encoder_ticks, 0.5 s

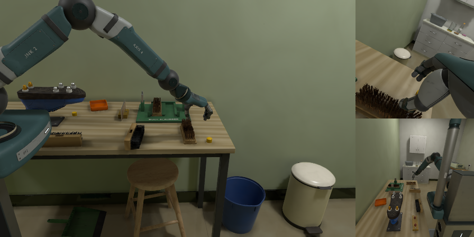R joints -26 45 90 1 31, 671 328 100, 4 36 -93, 100 3 5, 55, tips 15 12 125, 21 82 126, 4 82 125. Torso joints 588. Base. Camera 541 -649 522, 5 91 -40, 100 -4 2
1755,2558,3070,2059,2396,55,15,12,125,21,82,126,4,82,125,588,0,0,2048

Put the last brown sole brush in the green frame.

1719,2557,3087,2069,2343,56,16,12,125,21,82,126,4,82,125,588,0,0,2048
